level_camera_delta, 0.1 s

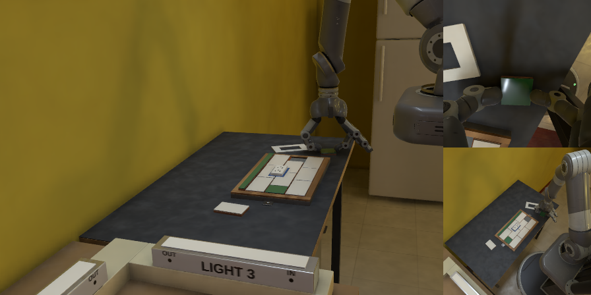R 321 452 1420, 2 100 0, 100 -2 -9, 39, tips 0 -33 158, 30 117 164, 0 29 161, -30 120 160. Base. Camera 462, -1 29 96, 100 5 0

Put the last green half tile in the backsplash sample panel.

R500493500500500500485t500502499i500502499m500496498r500495504
